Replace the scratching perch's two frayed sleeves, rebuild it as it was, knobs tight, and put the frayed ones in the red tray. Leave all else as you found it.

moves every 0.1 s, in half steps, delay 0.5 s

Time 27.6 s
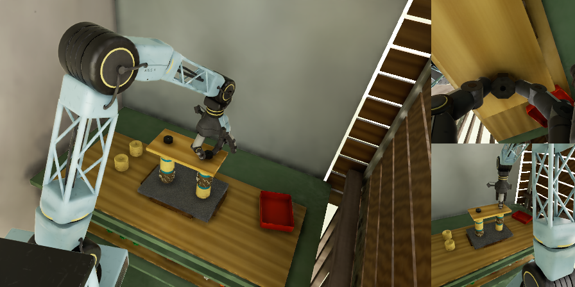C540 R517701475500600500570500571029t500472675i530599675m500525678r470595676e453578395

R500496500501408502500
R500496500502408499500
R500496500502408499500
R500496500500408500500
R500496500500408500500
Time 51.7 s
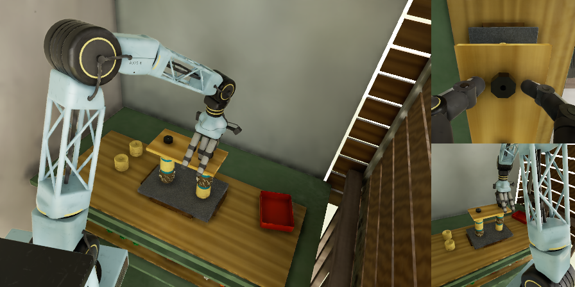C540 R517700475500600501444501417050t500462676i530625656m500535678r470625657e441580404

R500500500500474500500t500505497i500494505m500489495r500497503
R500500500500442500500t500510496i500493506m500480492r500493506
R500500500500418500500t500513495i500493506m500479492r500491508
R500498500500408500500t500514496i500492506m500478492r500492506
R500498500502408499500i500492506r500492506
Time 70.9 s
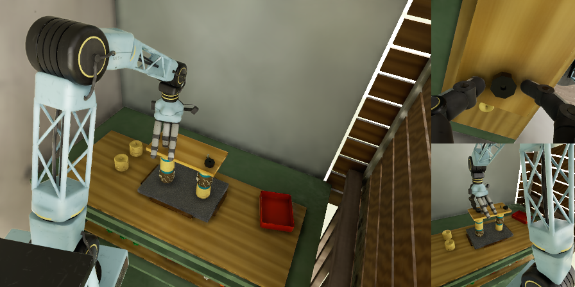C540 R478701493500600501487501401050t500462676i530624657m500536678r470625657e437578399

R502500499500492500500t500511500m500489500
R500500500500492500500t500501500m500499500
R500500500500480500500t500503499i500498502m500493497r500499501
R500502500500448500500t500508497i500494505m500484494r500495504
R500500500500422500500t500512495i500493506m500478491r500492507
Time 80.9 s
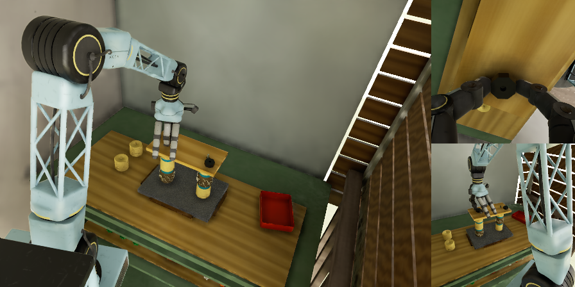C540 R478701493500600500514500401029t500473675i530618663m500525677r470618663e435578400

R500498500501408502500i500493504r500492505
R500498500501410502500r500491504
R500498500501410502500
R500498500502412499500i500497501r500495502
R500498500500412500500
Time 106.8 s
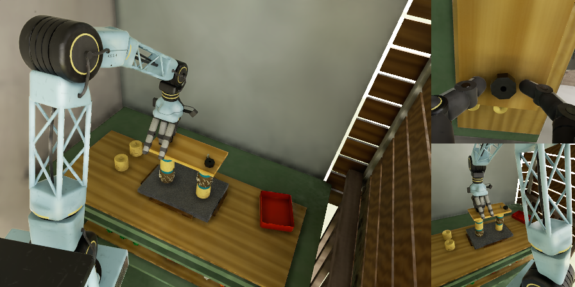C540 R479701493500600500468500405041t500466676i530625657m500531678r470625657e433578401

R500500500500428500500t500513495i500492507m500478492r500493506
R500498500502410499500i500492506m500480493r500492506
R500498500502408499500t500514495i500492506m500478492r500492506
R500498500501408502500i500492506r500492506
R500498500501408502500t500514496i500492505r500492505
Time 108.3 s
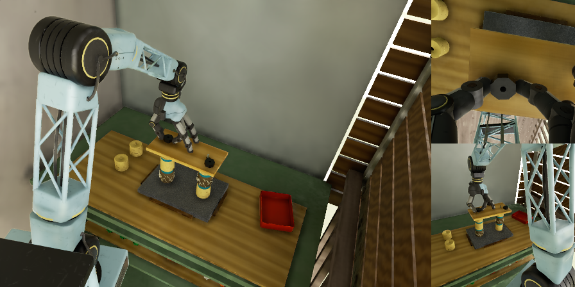C540 R479701493500600500599500486029t500473676i530601674m500525678r470598675e439577398

R500498500501412502500
R500498500500412500500
R500498500500412500500
R500498500500412500500
R500498500500410500500
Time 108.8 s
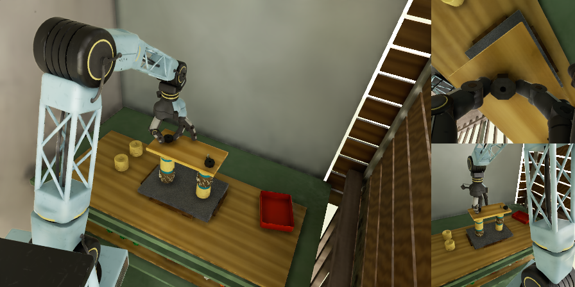C540 R479701493500600500580500559029t500473676i530596676m500525678r470594676e441577397

R500498500500410500500
R500498500501412502500
R500498500501412502500
R500498500500412500500
R500498500500410500500
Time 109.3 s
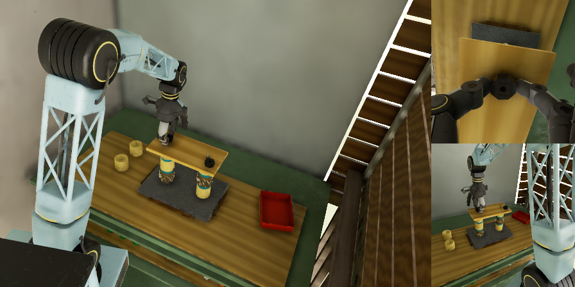C540 R479701493500600500515500599029t500473676i530595676m500525678r470594676e444577396

R500498500500408500500
R500500500500408500500
R500500500500408500500
R500500500501408502500
R500498500501410502500
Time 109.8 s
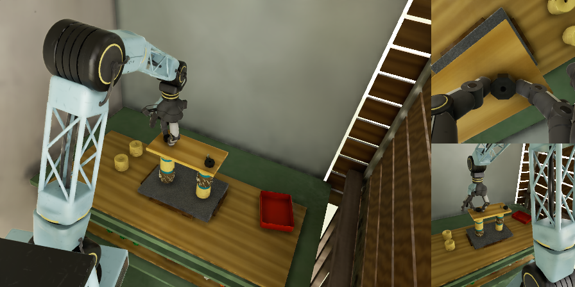C540 R478701493500600500440500580029t500473676i530595676m500525678r470594676e446577395

R500498500500412500500e518502491
R500498500502412499500
R500498500501412502500
R499498498501424502500
R500500500500456500500
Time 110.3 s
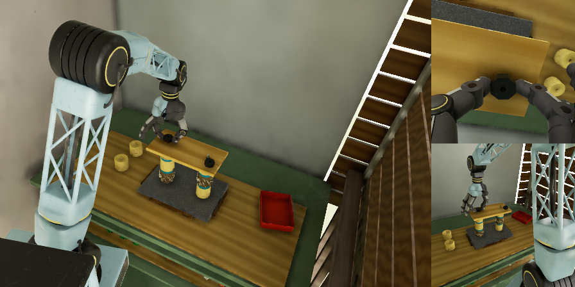C540 R479700493500600500401500512029t500473676i530595676m500525678r470594676e449578394

hold
hold
hold
hold
R500498500
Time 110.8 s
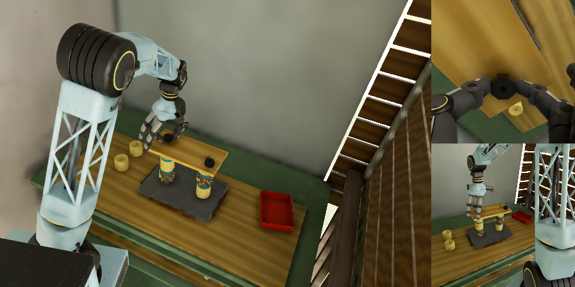C540 R479700493500600500414500448029t500473676i530595676m500525678r470594676e453578393

R500494500
R500492500
R500492500
R500494500
R500496500
hold
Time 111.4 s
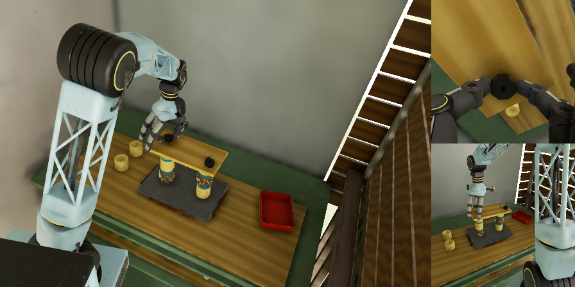C540 R479700493500600500415500448029t500473676i530595676m500525678r470594676e452578393

hold
hold
hold
hold
hold
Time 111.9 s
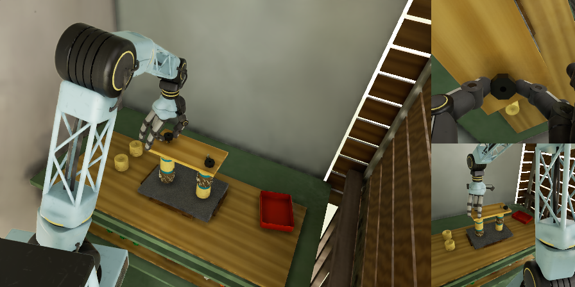C540 R479698493500600500414500448029t500473676i530595676m500525678r470594676e452578392

hold
R500492503
R498484507
R496482521
R494488535
R494502545
R494516542
R496524528
R498528517
R498522507
R500516503t500510497m500484495
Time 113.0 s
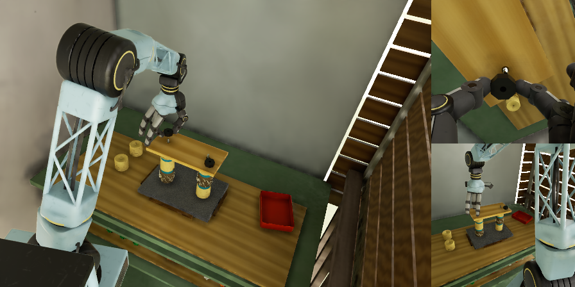C540 R478696498500600500414500448029t500473676i530595676m500525678r470594676e454579396

Rt500504499m500494499
R502502499t500499500m500501500
hold
Rt500499500m500500499
Rt500499500m500500499
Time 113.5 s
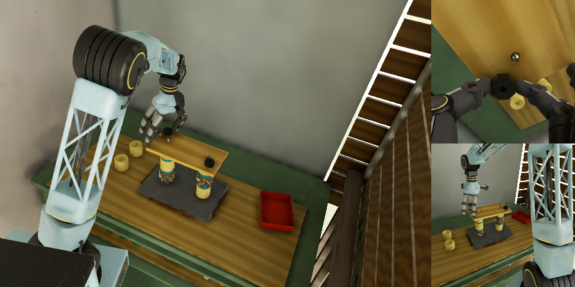C540 R477701503500600500414500448029t500473676i530595676m500525678r470594676e456582401

Rt500496500i500502499m500502500r500502499
Rt500492500i500511494m500506500r500511495
Rt500491500i500517491m500506500r500520489
Rt500492500i500516490m500504500
Rt500494500i500515489r500515490
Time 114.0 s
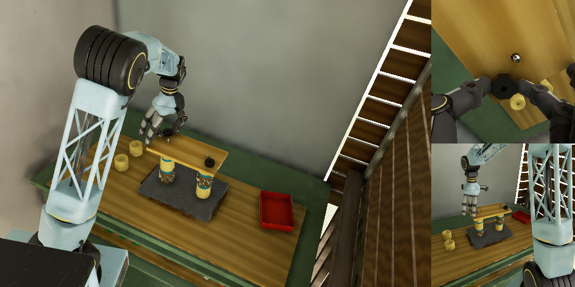C540 R477702503500600500415500448033t500471676i530595676m500528678r470594676e456582401

Ri500511492r500511492
Ri500511492r500509493
Rt500499500r500507495
Rt500500501i500503497
Rt500501500i500502498
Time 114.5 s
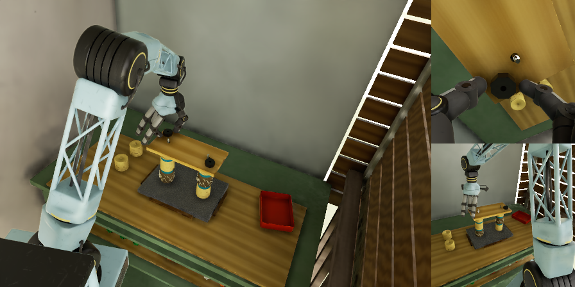C540 R477702503500600500414500448047t500463676i530612667m500534678r470612666e456582401

Rt500502500i500503497
R500498500t500498500i500504496m500504500
R500486500
R500472500t500499500
R500460497500504500500i500503497
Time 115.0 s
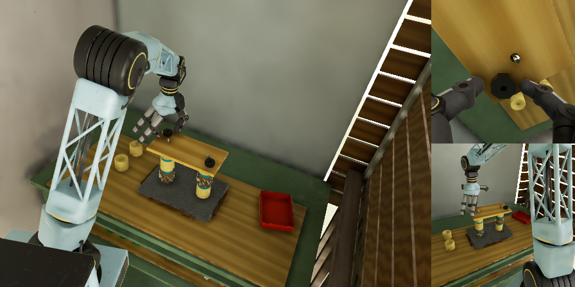C540 R477702503500600500414500448049t500461676i530622660m500534678r470625657e456582401

R504460495500512500500
R513468488500540500500i500503497
R521476481500570500500
R526484478498588501500
R524490479498594501500
R524492479497596500500i500503497
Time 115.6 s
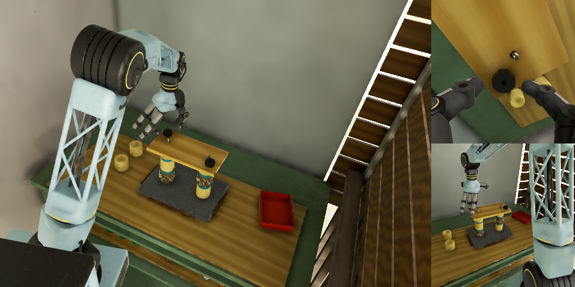C540 R477696503500600500414500450054t500460676i530622660m500537678r470624657e455580399

R525492476499598498500
R525494476499598498500
R525496476500598500500i500503497
R526496478498596501500
R525496476498596501500i500503497
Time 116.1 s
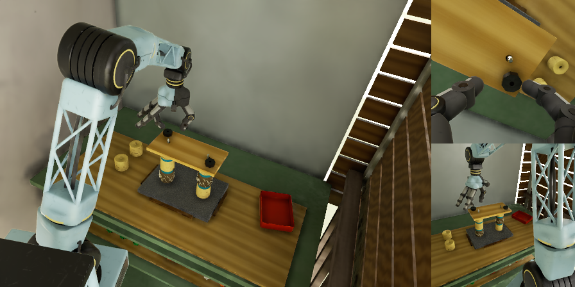C540 R483691498499600500401499514054t500460676i530621660m500537678r470624657e451578395

R526498478499596498500i500503497
R525498476499596498500i500503497
R525498476500596500500i500503497
R526500475500594500500
R526502478500572500500
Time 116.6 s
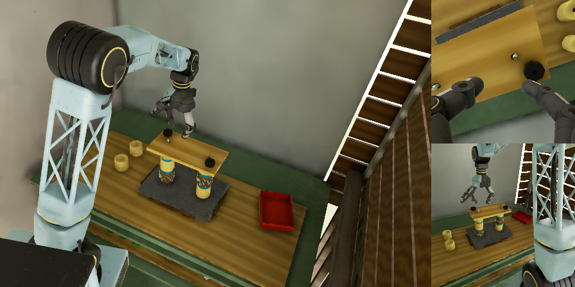C540 R489690492499600500446500584054t500460676i530619662m500537678r470624657e448577393

R523504480500548500500
R515502486500522500500
hold
R500500500499500498500
hold
